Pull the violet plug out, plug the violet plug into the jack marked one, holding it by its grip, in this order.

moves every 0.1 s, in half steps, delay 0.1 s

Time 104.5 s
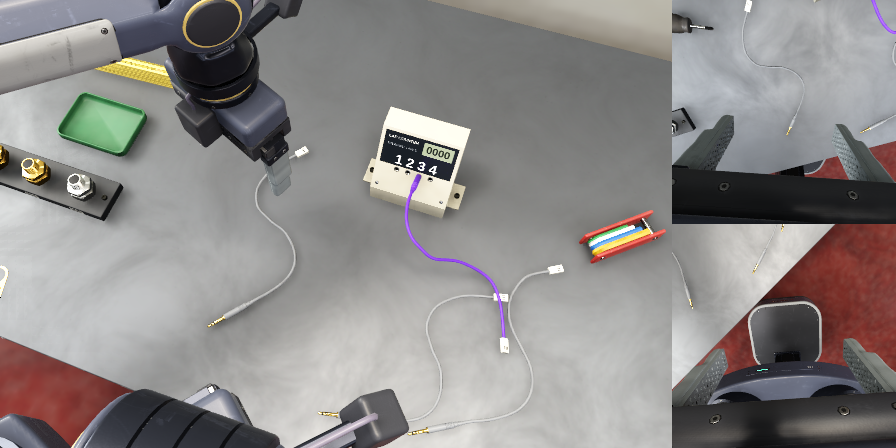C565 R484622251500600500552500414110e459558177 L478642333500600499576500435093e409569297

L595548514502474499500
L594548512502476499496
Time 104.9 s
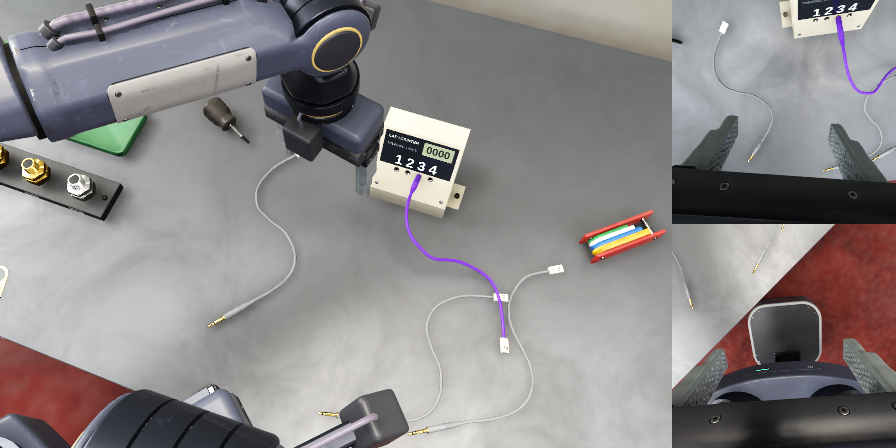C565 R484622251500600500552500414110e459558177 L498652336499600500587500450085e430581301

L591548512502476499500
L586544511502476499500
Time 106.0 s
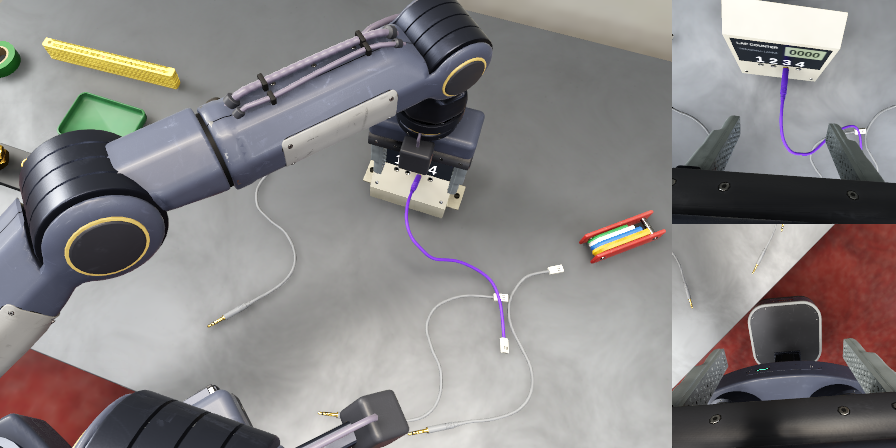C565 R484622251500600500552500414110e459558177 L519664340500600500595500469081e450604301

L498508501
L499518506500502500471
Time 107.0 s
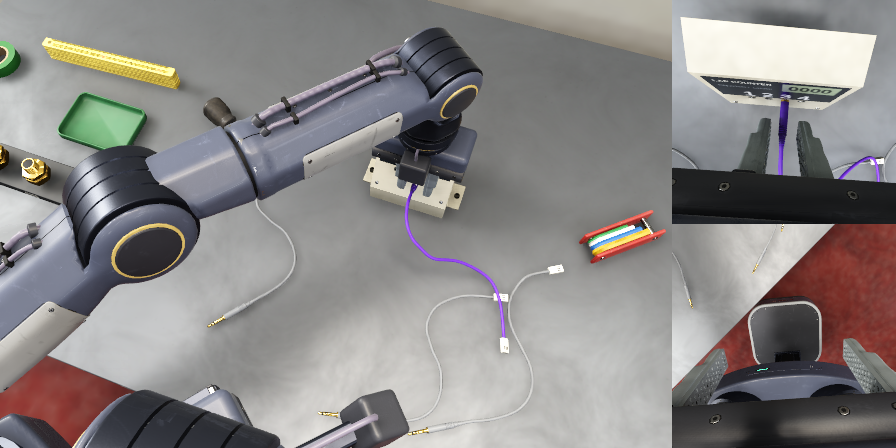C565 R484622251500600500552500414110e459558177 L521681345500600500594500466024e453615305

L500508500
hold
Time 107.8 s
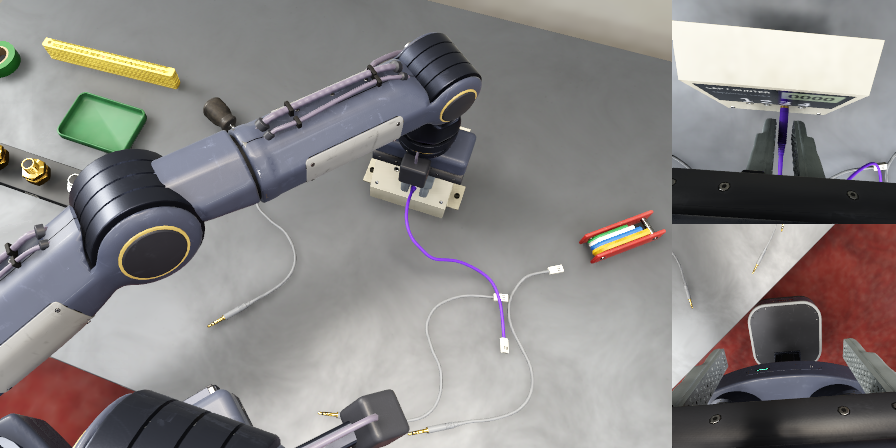C565 R484622251500600500552500414110e459558177 L521683346500600500594500466007e454617305

hold
hold
hold
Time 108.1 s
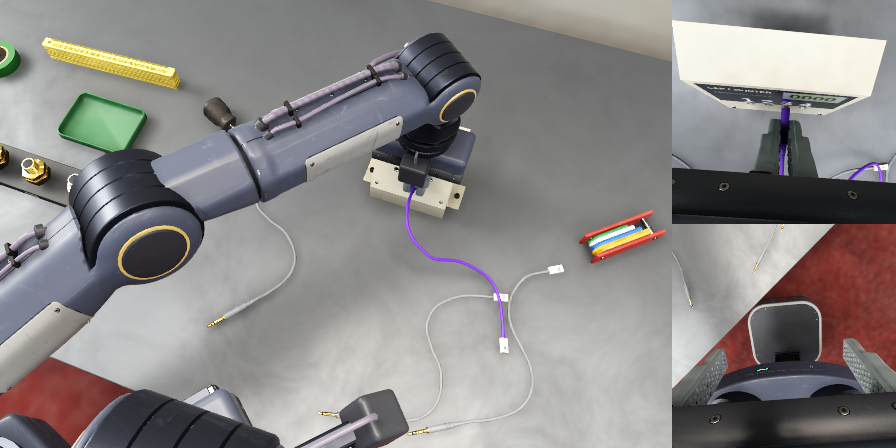C565 R484622251500600500552500414110e459558177 L521683346500600500594500466006e454617305

L497494492
L493490485
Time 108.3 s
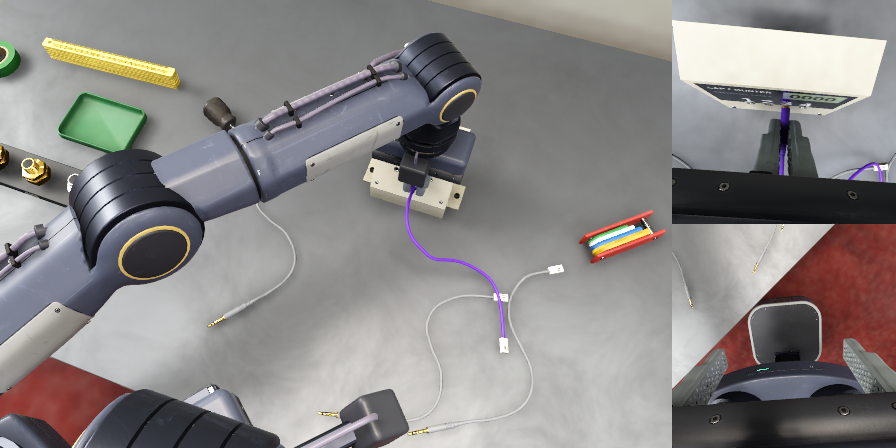C565 R484622251500600500552500414110e459558177 L521683346500600500594500466006e454616305

L489482473
L486476463
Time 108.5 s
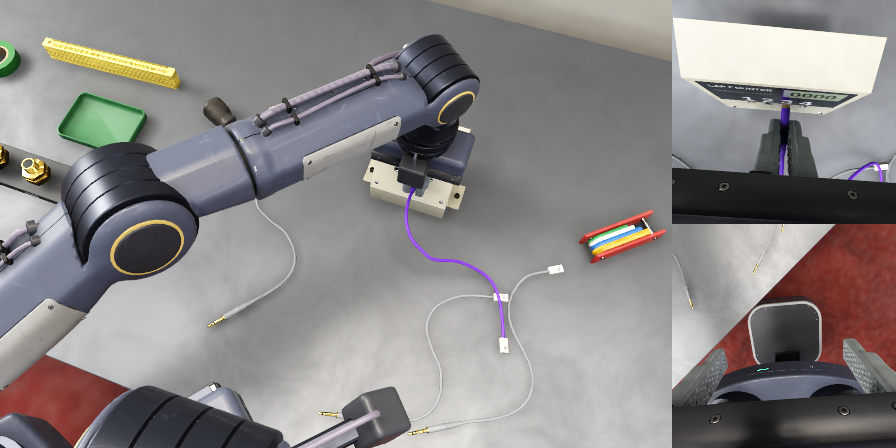C565 R485622252500600500552500414110e459558177 L520682345500600501594500466006e452612305

L486474460
L489480470
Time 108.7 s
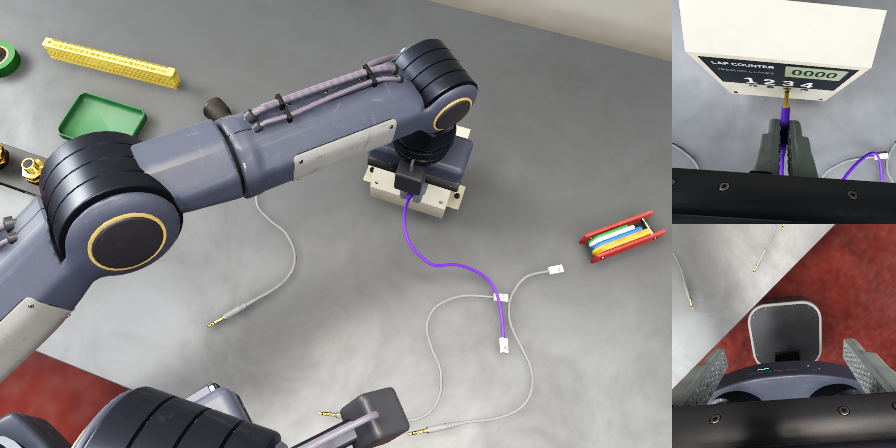C565 R484622251500600500552500414110e459558176 L519679340500600500594500465006e450606303

R500500500 L493490485
hold
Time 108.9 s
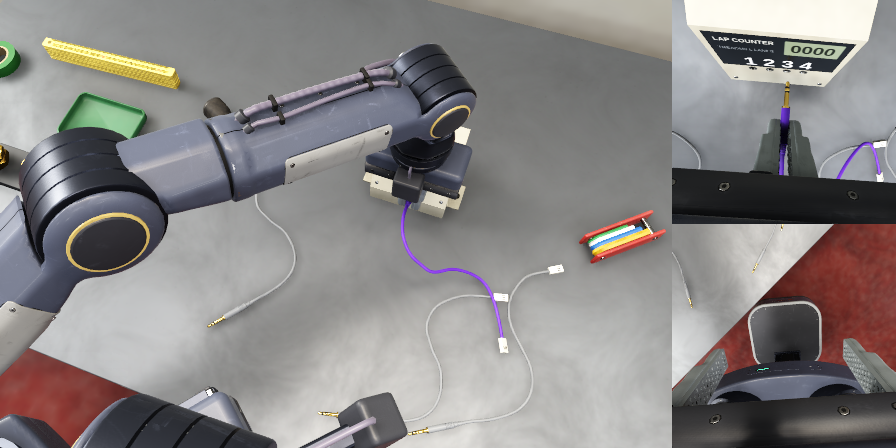C565 R484622251500600500552500414110e459558177 L518678338500600500594500465006e450604302

hold
hold
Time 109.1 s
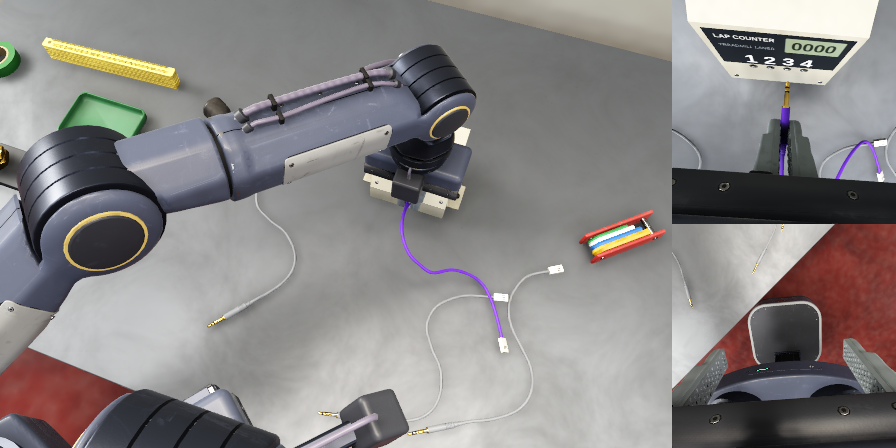C565 R484622251500600500552500414110e459558177 L518678338500600500594500466006e450604302

hold
hold
L496496498
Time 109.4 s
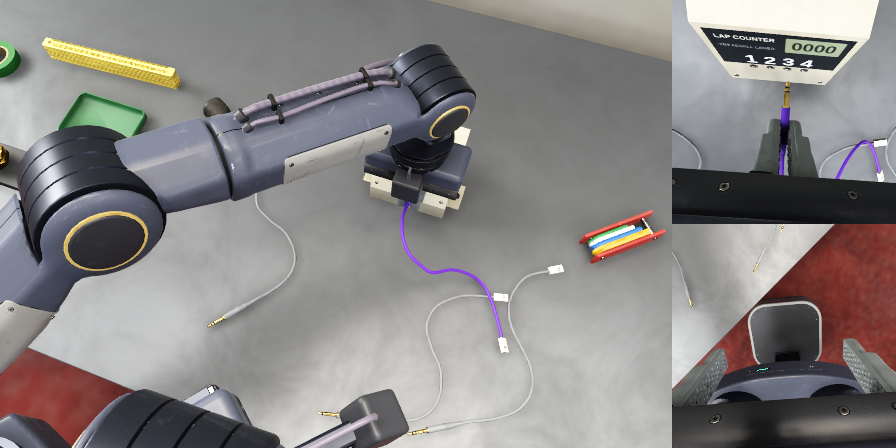C565 R484622251500600500552500414110e459558177 L518678338500600500594500466006e450604303

hold
hold
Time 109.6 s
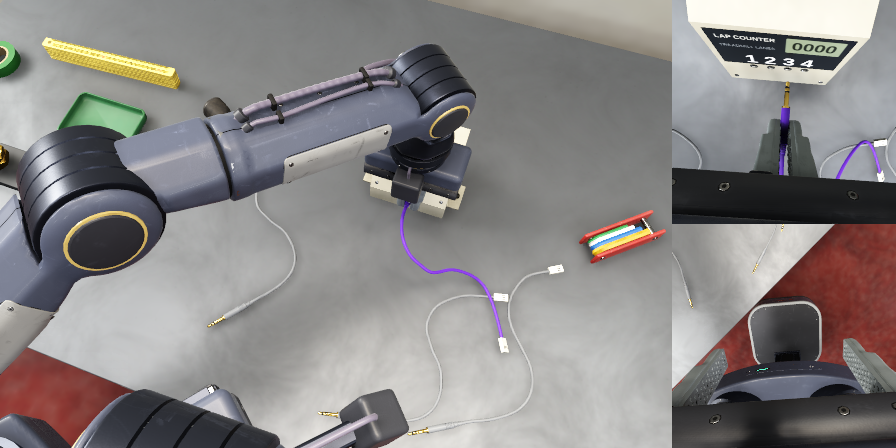C565 R484622251500600500552500414110e459558177 L518678338500600500594500466006e449603303

hold
L490498500
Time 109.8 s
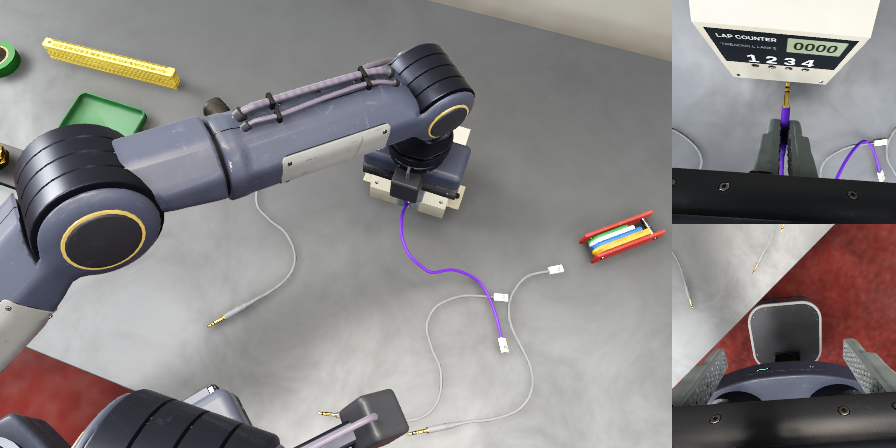C565 R484622251500600500552500414110e459558177 L518678338500600500594500466006e449603303

L478498505
L467498510
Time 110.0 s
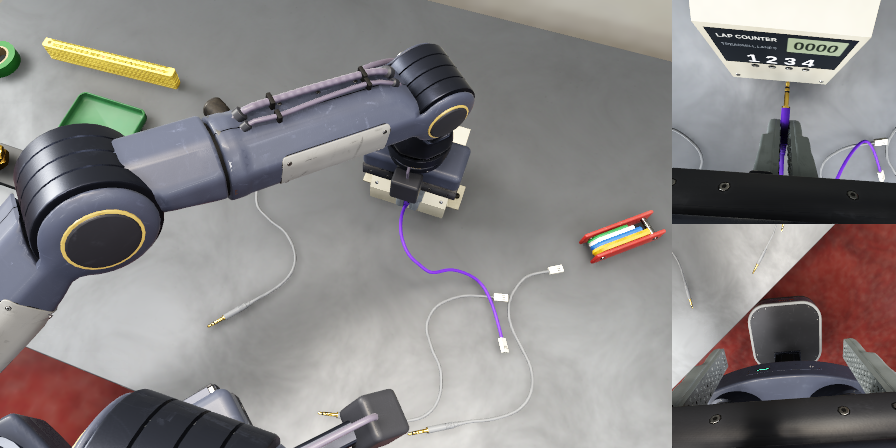C565 R484622251500600500552500414110e459558177 L517678339500600500594500466006e448602303

L463498514
L473502514
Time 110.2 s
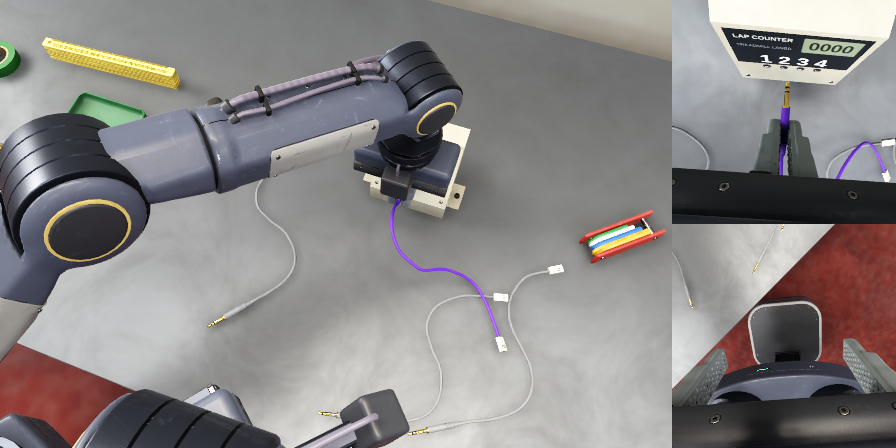C565 R484622251500600500552500414110e459558177 L513678340500600500594500466006e445599304

L489504511
L498502507
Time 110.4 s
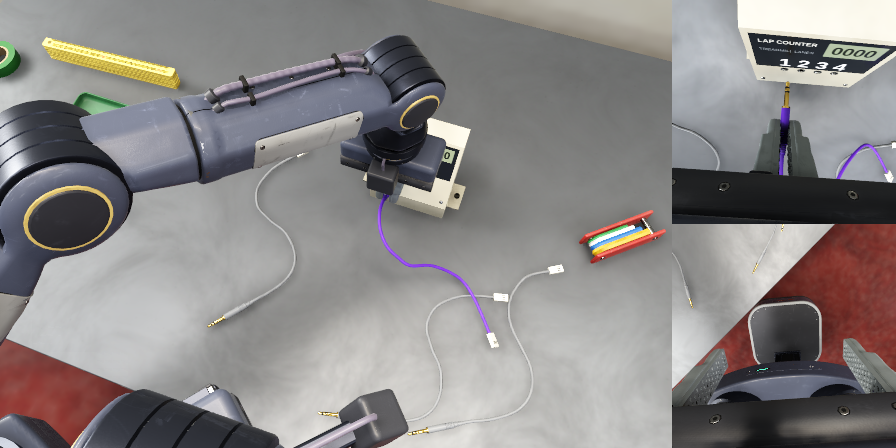C565 R484622251500600500552500414110e459558177 L511678342500600500594500466006e444599305

L498500501
hold
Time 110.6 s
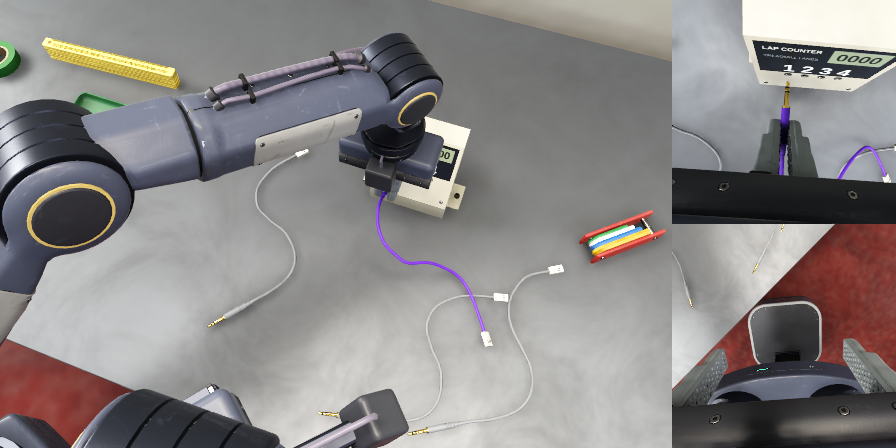C565 R484622251500600500552500414110e459558177 L511679342500600500594500466006e445599305

hold
hold
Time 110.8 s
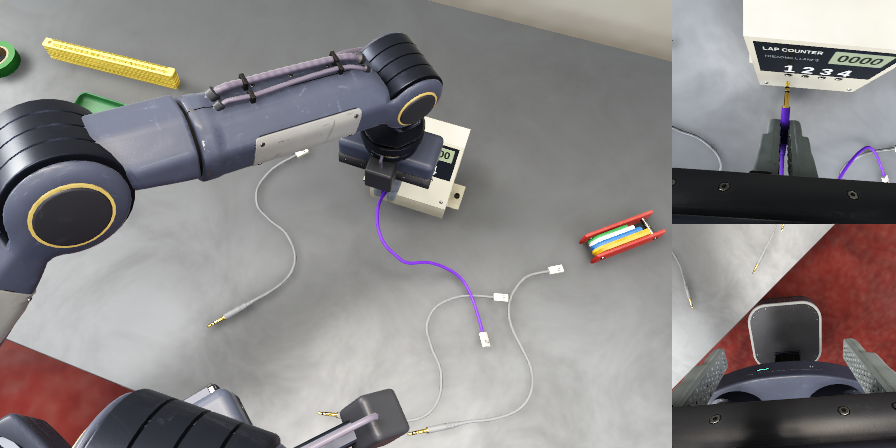C565 R484622251500600500552500414110e459558177 L511679342500600500594500466006e445599305

L501500502
L502504506
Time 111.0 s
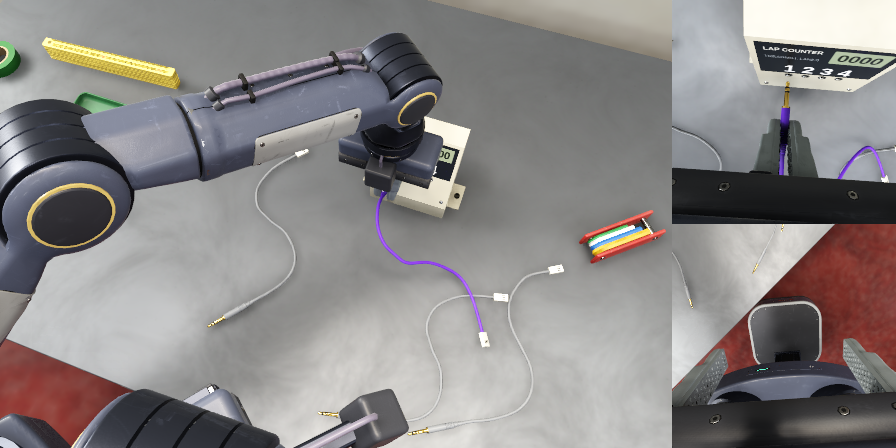C565 R484622251500600500552500414110e459558177 L511679342500600500594500466006e445599305

L502506506
L502506506
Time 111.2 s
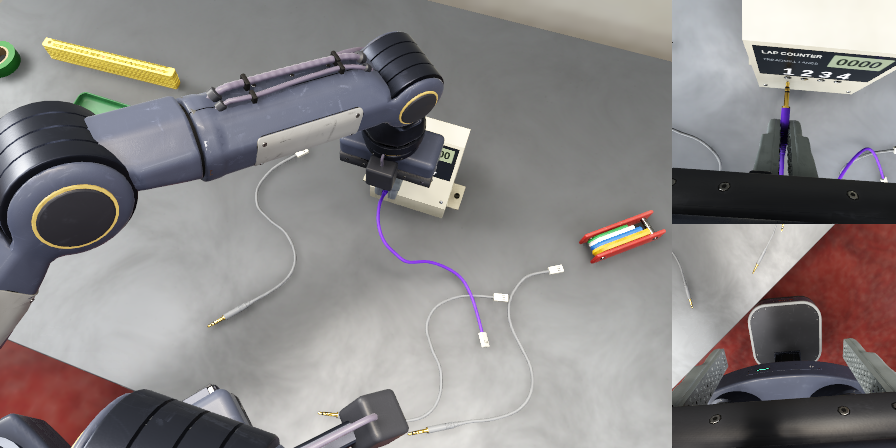C565 R484622251500600500552500414110e459558177 L511679343500600500594500466006e445601306

L503506510
L504508515
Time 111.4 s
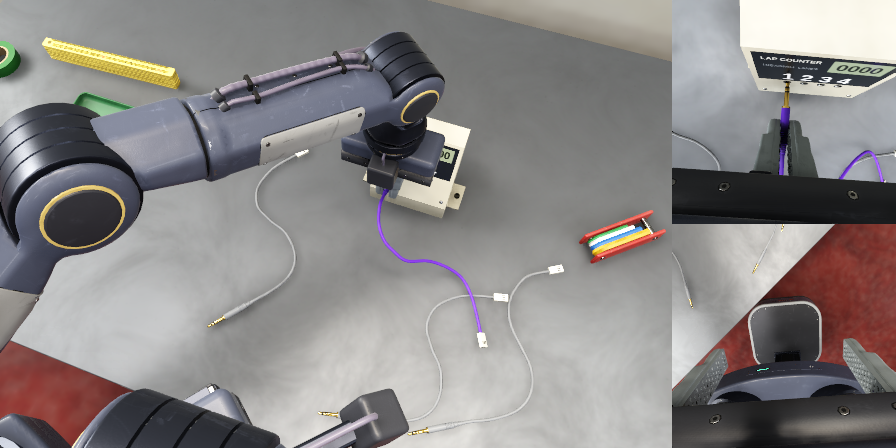C565 R484622251500600500552500414110e459558177 L512680344500600500594500466006e446602306

L505510516
L506512518
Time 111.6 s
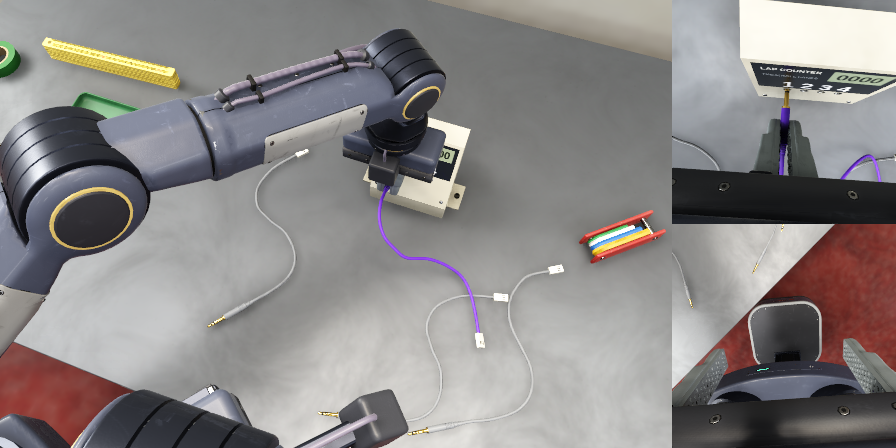C565 R484622251500600500552500414110e459558177 L512681346500600500594500466006e447605307

L506512518
L506512521
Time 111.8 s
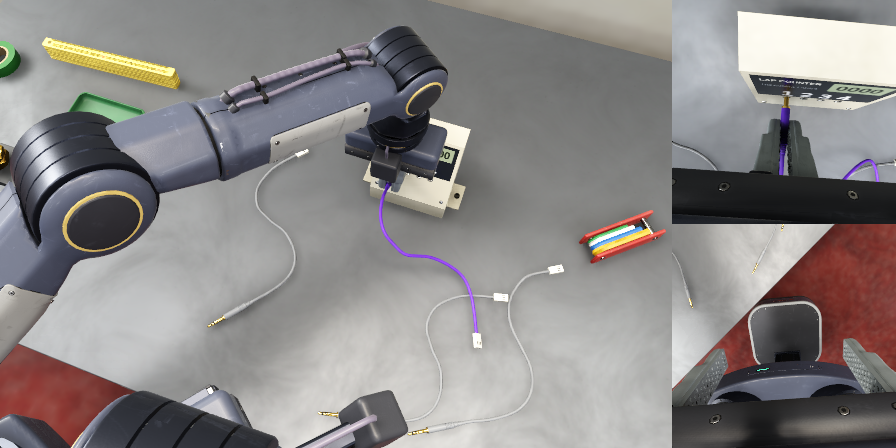C565 R484622251500600500552500414110e459558177 L513682347499600499594500466006e448607307

L506512518
hold
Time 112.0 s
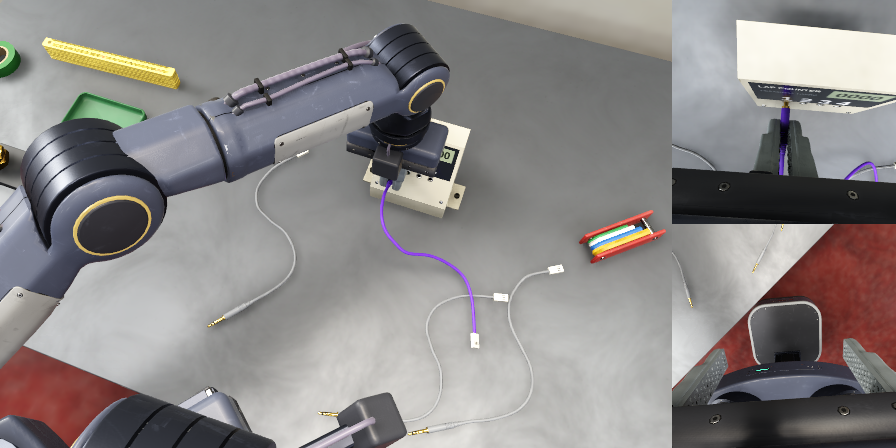C565 R484622251500600500552500414110e459558177 L513682349499600499594500466006e449610308

L500502500
L496498495
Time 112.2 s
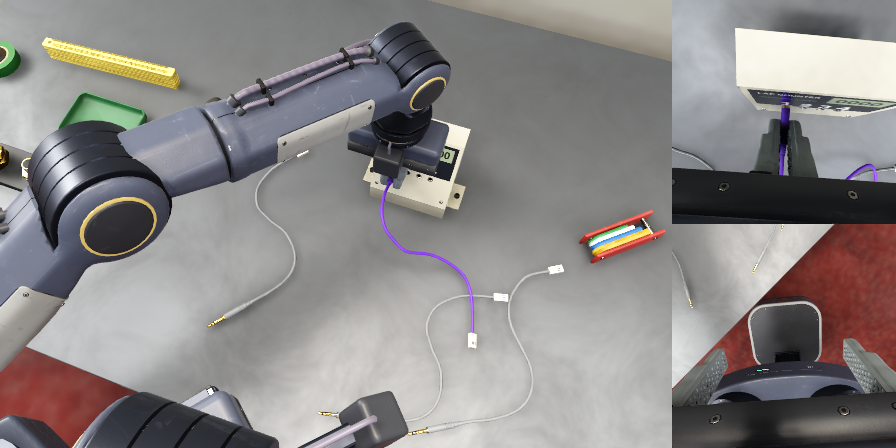C565 R484622251500600500552500414110e460558177 L513682349499600499594500466006e448609308

L497496492
hold
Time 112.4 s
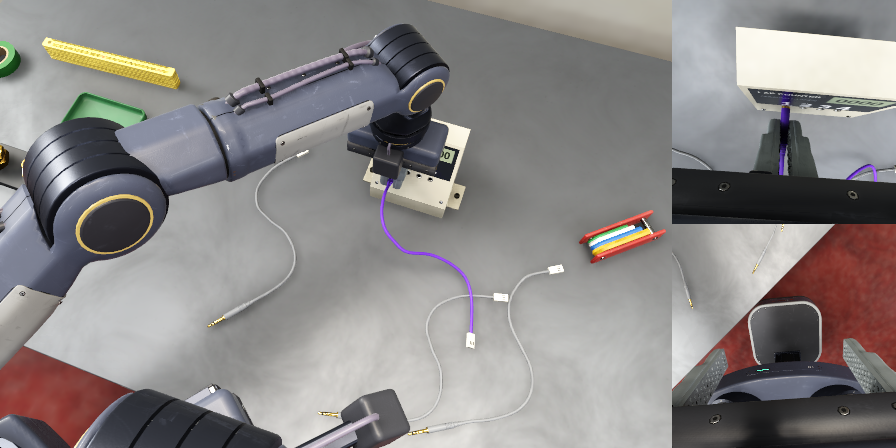C565 R485623251500600500552500414110e460558177 L513683349500600500594500466006e448607307

hold
hold
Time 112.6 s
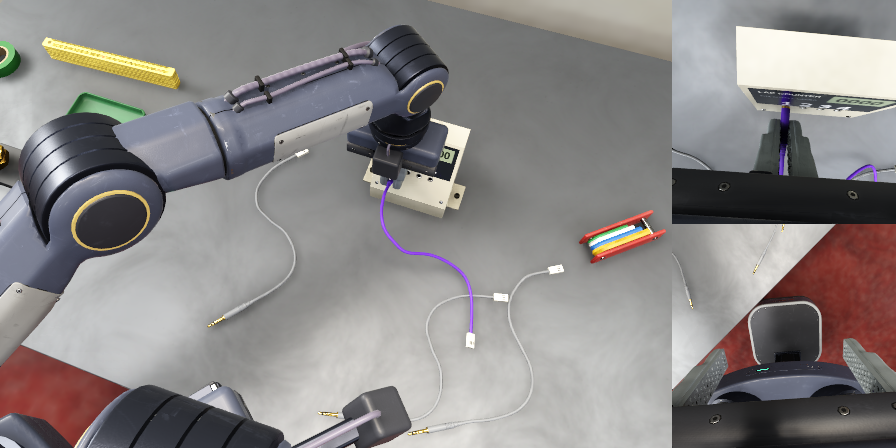C565 R484622251500600500552500414110e459558177 L513683348500600500594500466006e448607307

R498498497 L498496494500500500517
hold
hold
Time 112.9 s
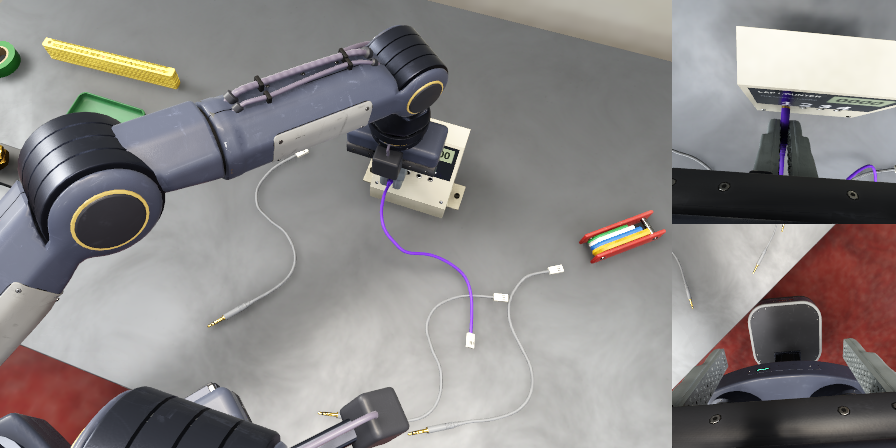C565 R484622251500600500552500414110e459558177 L513683348500600500594500466006e448607307

hold
hold
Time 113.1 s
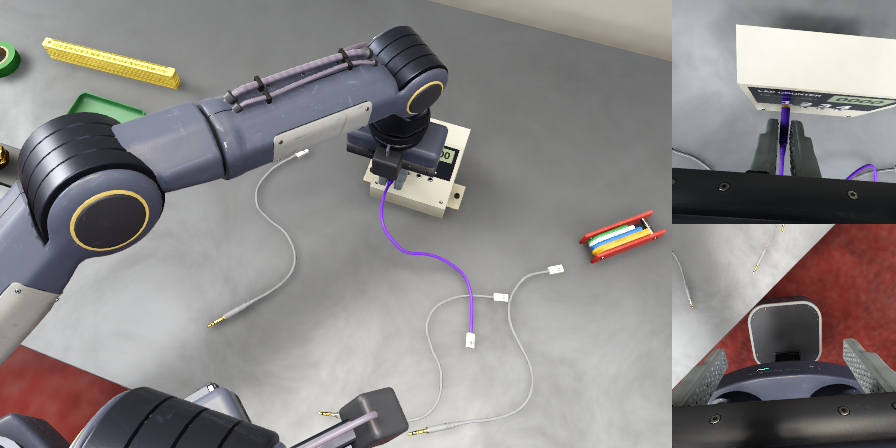C565 R484622251500600500552500414110e459558177 L513682348500600500594500466024e448607307

hold
L497496500500500500504
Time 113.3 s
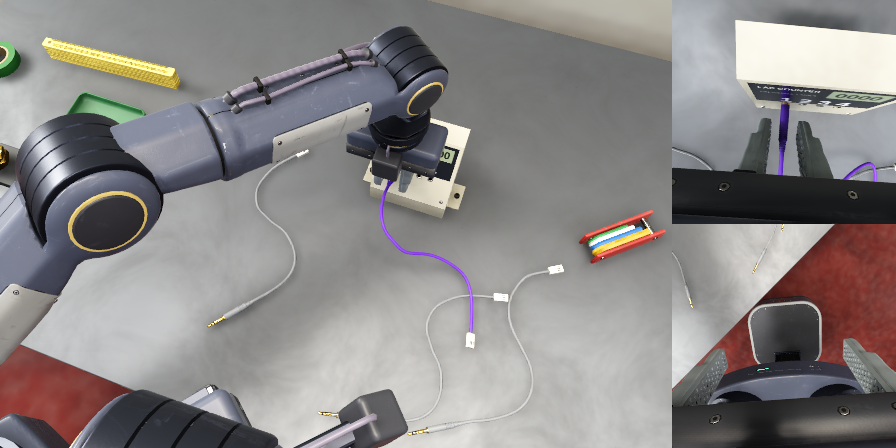C565 R484622251500600500552500414110e459558177 L513682348500600500594500466023e448607307

R499500498 L497488500
L498476497500500500509
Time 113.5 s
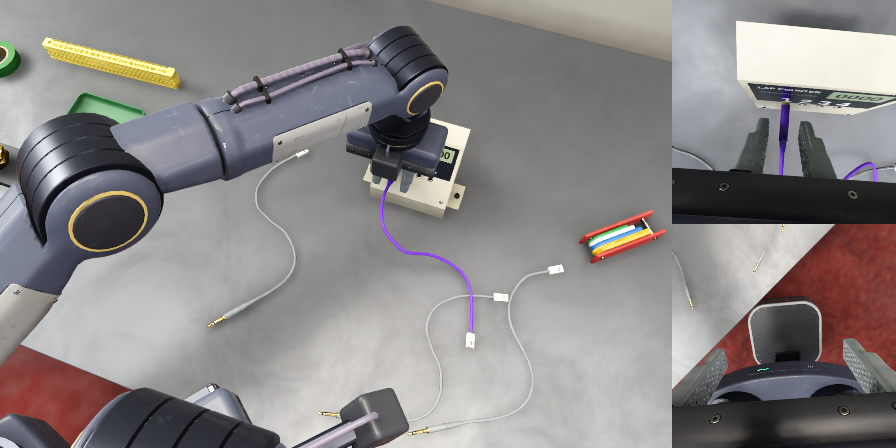C565 R484622251500600500552500414110e459558177 L513682348500600500594500466027e447606307

L498458491
L494442487500500500512
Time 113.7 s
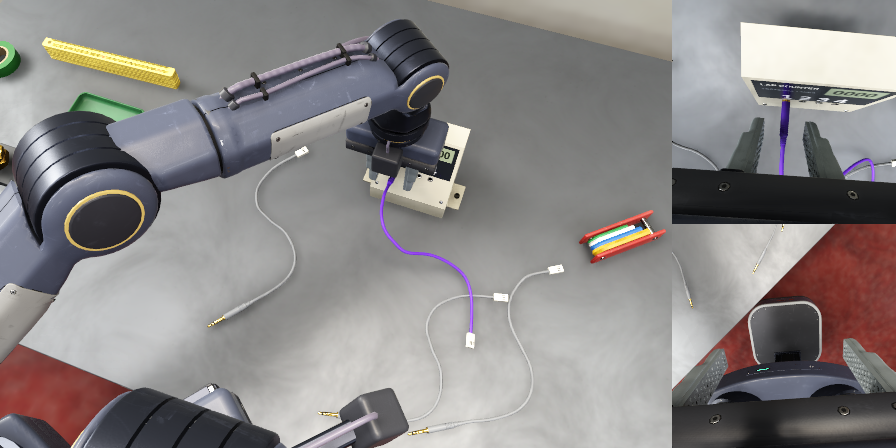C565 R484622251500600500552500414110e459558177 L513678347500600500594500466036e447605307

L490426477
L488420469500500500508
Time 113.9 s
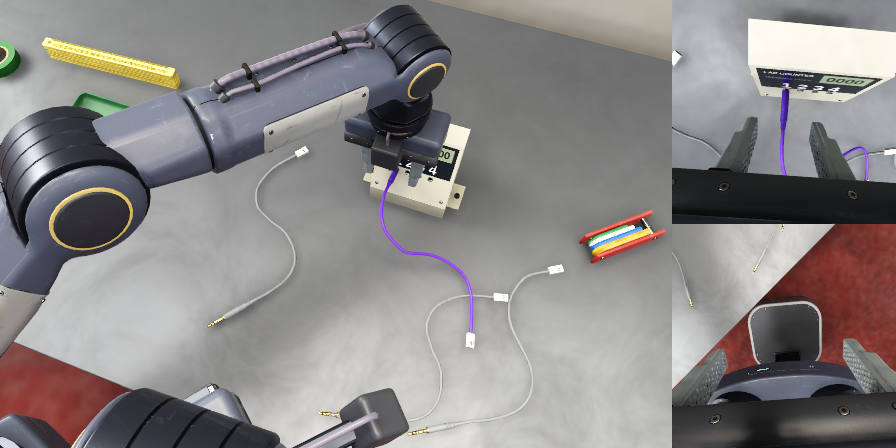C565 R484622251500600500552500414110e459558177 L512670345500600500594500466048e445600305

L487422467
L488432472500500500503
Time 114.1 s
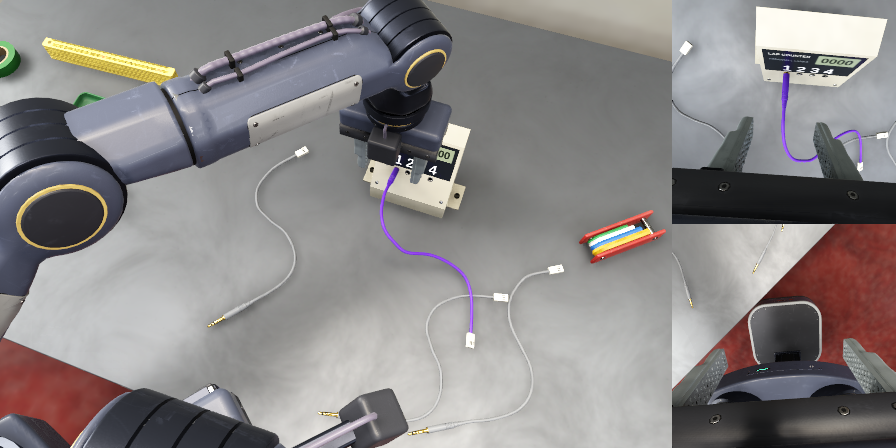C565 R484622251500600500552500414110e459558177 L511662342500600500594500466057e443594303

L492454481
L494472487
